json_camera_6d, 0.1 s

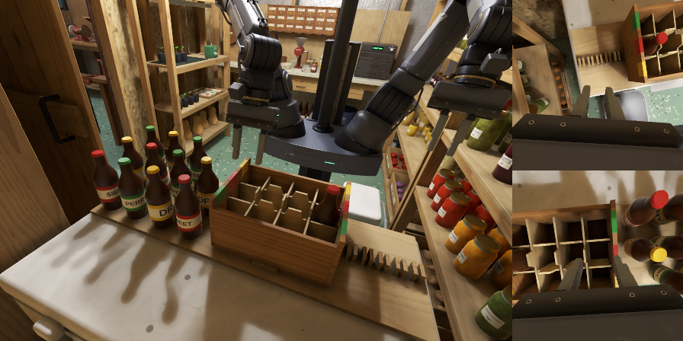R -21 -33 575, -14 94 30, -93 -23 28, 49. L 380 -47 497, -26 93 27, -80 -36 48, 23. Base. Camera 500, 5 -84 -53
{"right": {"position": [-0.021, -0.033, 0.575], "rotation": [-0.337, 0.243, -0.909, -0.931, -0.232, 0.283], "gripper": 0.049}, "left": {"position": [0.380, -0.047, 0.497], "rotation": [-0.542, 0.089, -0.835, -0.800, -0.359, 0.481], "gripper": 0.023}, "base": [0.000, 0.000, 0.000]}

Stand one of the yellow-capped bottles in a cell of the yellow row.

{"right": {"position": [-0.075, -0.047, 0.594], "rotation": [-0.339, 0.245, -0.908, -0.930, -0.235, 0.283], "gripper": 0.049}, "left": {"position": [0.380, -0.047, 0.497], "rotation": [-0.543, 0.089, -0.835, -0.800, -0.358, 0.482], "gripper": 0.023}, "base": [0.000, 0.000, 0.000]}
